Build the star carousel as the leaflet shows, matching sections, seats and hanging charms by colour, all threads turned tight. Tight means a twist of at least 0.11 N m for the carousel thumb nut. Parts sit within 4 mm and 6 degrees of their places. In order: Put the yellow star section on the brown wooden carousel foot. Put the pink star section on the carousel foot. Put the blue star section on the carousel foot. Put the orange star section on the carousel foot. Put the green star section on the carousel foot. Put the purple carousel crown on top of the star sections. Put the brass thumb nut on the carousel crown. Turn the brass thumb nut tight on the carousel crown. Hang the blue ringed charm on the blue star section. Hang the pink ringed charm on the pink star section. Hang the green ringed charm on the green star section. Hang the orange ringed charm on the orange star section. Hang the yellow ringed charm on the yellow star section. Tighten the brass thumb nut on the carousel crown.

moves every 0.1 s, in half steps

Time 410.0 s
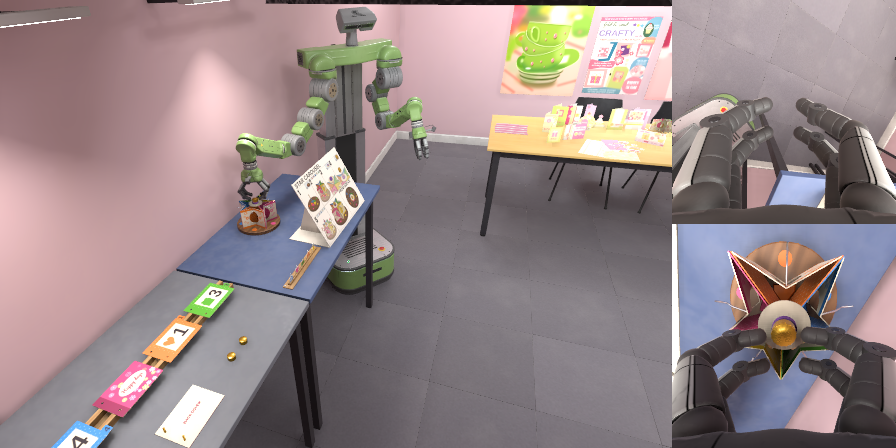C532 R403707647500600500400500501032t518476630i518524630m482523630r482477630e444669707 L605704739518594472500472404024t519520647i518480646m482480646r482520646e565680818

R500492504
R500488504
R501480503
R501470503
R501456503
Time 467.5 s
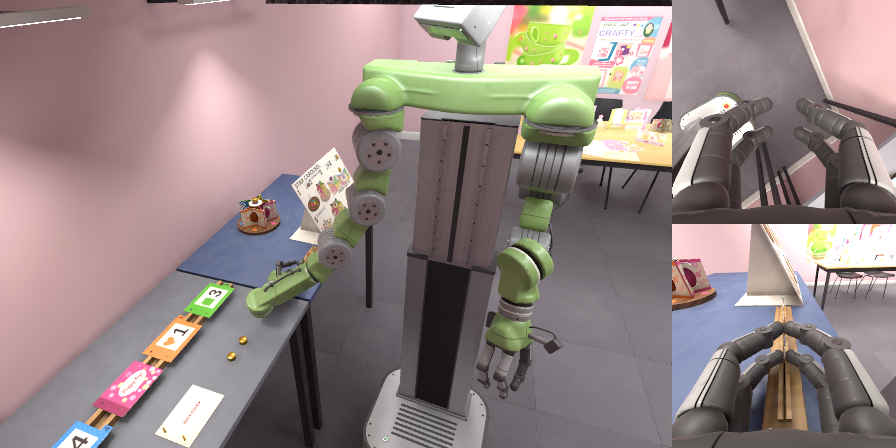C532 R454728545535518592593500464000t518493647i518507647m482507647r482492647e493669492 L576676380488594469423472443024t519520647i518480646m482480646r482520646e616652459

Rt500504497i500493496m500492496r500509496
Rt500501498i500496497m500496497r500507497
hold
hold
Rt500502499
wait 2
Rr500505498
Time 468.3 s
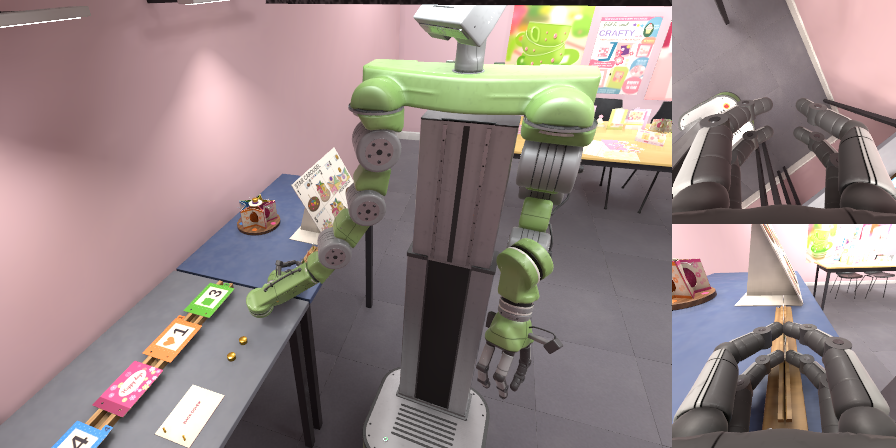C532 R454728545535518592593500464000t518493646i518506646m482508646r482493647e493669492 L576676380488594469423472443024t519520647i518480646m482480646r482520646e616652459

hold
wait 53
R502478501499500502500
R500456500496500505500
R496440499488502517500
R493434495479504531500
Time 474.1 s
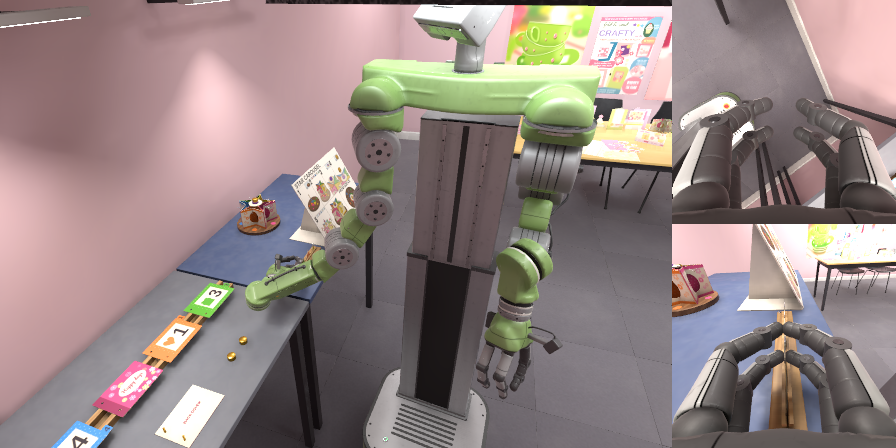C532 R454721545535523591593503464000t518493646i518506646m482508646r482493647e500670493 L576676380488594469423472443024t519520647i518480646m482480646r482520646e616652459

R497428490468508544500
R503428484464512549500
R510436476465516547500
R519448469467516541500
R527460465468516536500
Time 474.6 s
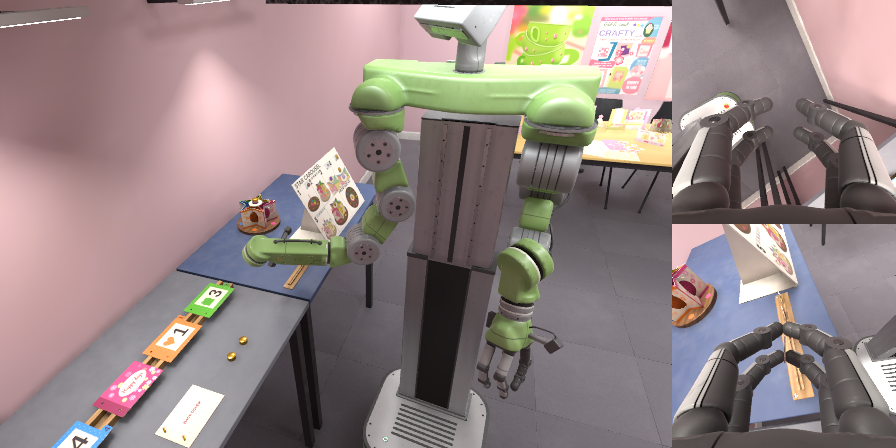C532 R455705539526561575583526450000t518493646i518506646m482508646r482493647e515668494 L576676380488594469423472443024t519520647i518480646m482480646r482520646e616652459

R529470466472516531500
R519484477483510517500
R507494492494504506500
hold
hold
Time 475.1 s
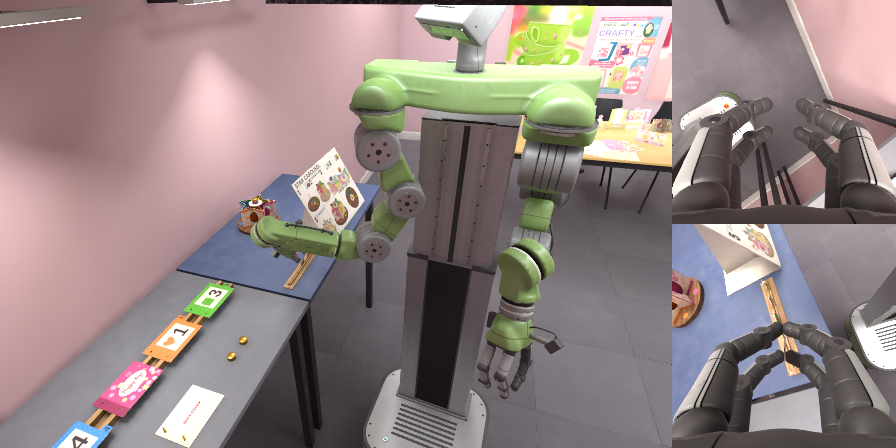C532 R458701534520574564575530441000t518493646i518506646m482508646r482493647e521667495 L576676380488594469423472443024t519520647i518480646m482480646r482520646e616652459

hold
R502500501
hold
B499500497
B494498486
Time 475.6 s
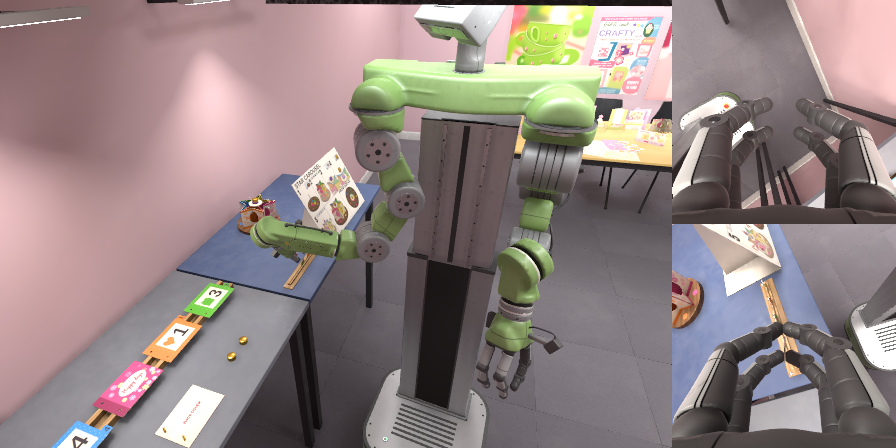C532 R458702535521574564575530441000t518493646i518506646m482508646r482493647e521667495 L575676380488594469423472443024t519520647i518480646m482480646r482520646e616652459

B487496471
B480494455
B475493442
B471492432
B468491426
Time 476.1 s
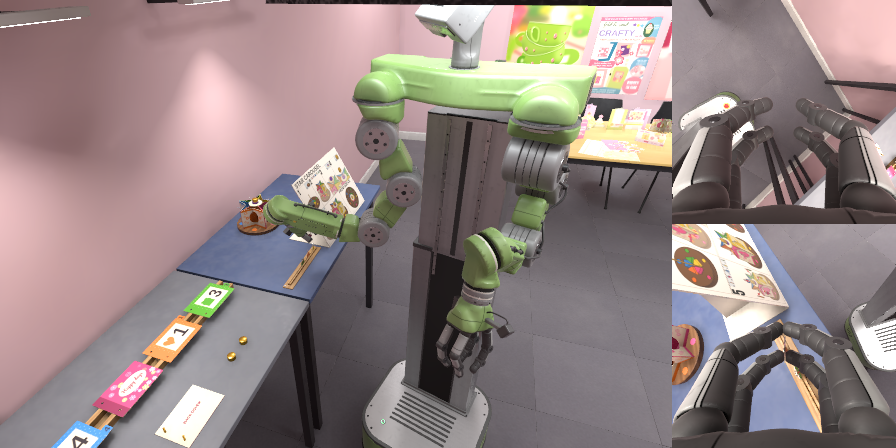C532 R471702569533574559562530428000t518493646i518506646m482508646r482493647e525667514 L557676395483594472413472459024t519520647i518480646m482480646r482520646e613652464

B467491425
B468491427
B470492431
B474493440
B480495452
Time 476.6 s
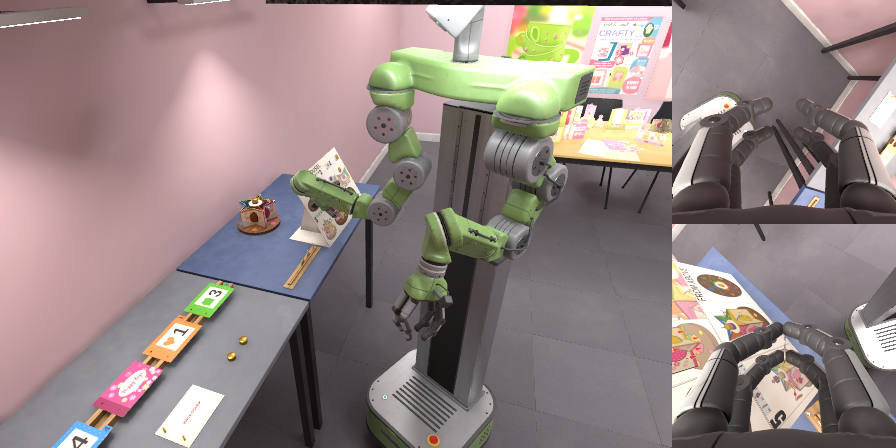C532 R496702608546574549543530415000t518493646i518506646m482508646r482493647e535667543 L538676418476594477406472481024t519520647i518480646m482480646r482520646e608652471

B486496466
B492498482
hold
hold
hold
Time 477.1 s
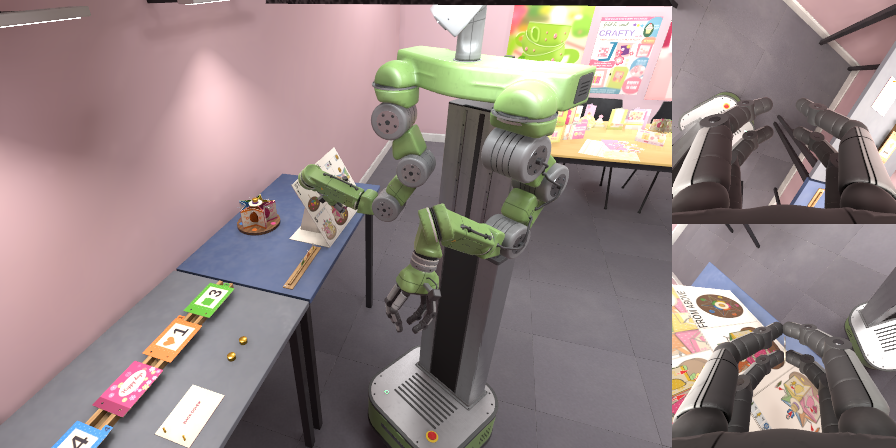C532 R502702614548574547539530413000t518493646i518506646m482508646r482493647e540667549 L535676422475594478405472485024t519520647i518480646m482480646r482520646e607652474

hold
hold
hold
hold
hold
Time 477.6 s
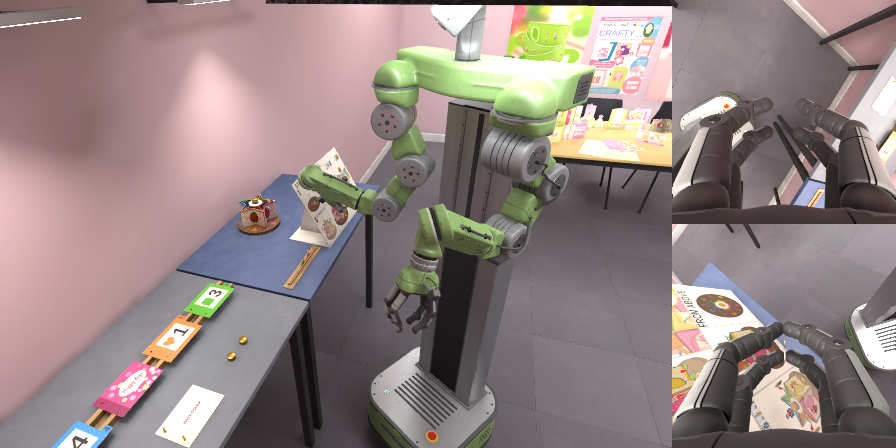C532 R502702614548574547539530413000t518493646i518506646m482508646r482493647e539667549 L535676422475594478405472485024t519520647i518480646m482480646r482520646e607652473

hold
R488454516499490506500
R475412534496480511500
R464388544494476513500
R460392544494478513500
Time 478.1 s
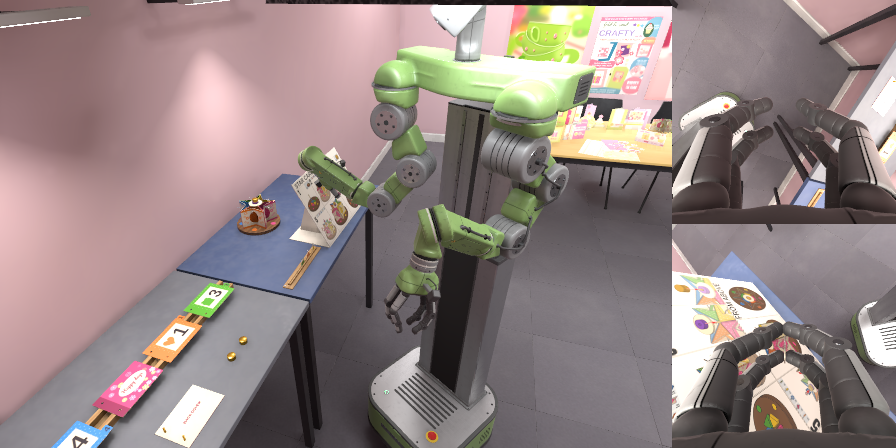C532 R496685620536579550548530418000t518493646i518506646m482508646r482493647e536663551 L535676422475594478405472485024t519520647i518480646m482480646r482520646e607652474

R454396543494478513500
R446400543492476511500
R434406542489476510500
R423416542487476510500
R411432540483474511500
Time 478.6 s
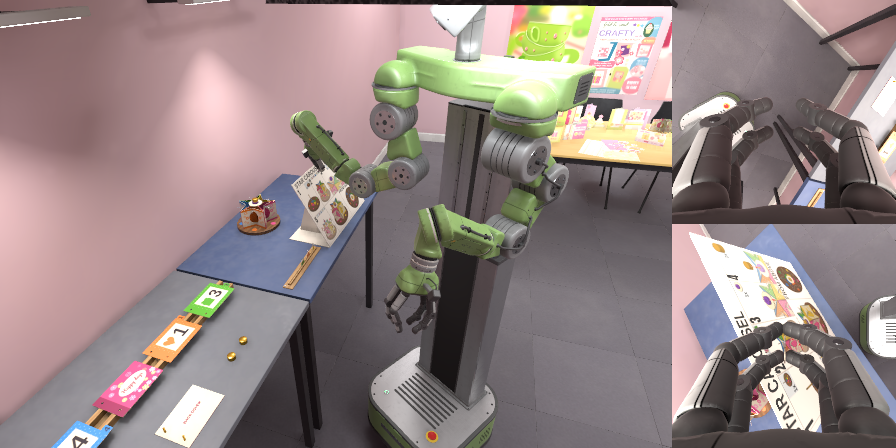C532 R479662631519586547561528426000t518493646i518506646m482508646r482493647e522650562 L534676422475594478405472485024t519520647i518480646m482480646r482520646e607652474

R400450535479472509500
R393482526475472510500
R390514519473472510500
R394544508475472508500
R401564501477474508500
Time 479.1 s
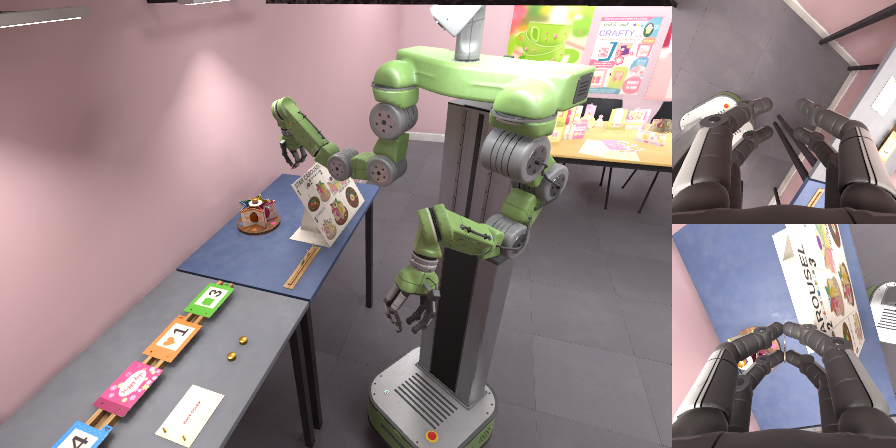C532 R451663636504595529577516438000t518493646i518506646m482508646r482493647e504640577 L534676422475594478405472485024t519520647i518480646m482480646r482520646e607652474

R414582493479474509500
R425592487479474509500
R435600482481476509500
R442604480485478508500
R455594482489482510500
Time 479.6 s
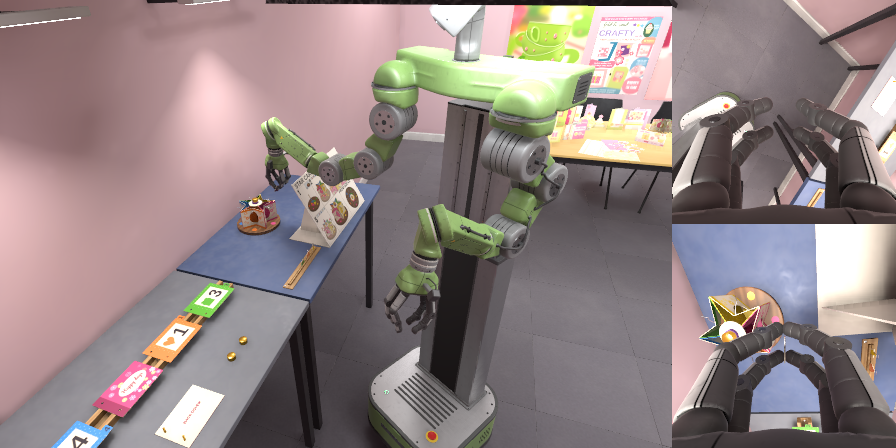C532 R432687633494599513587511453000t518493646i518506646m482508646r482493647e496647582 L534676422475594478405472485024t519520647i518480646m482480646r482520646e607652474

R467578485491486509500
R476566485493488507500
R480560487495488507500
R480560487495490507500
R482554489495490505500
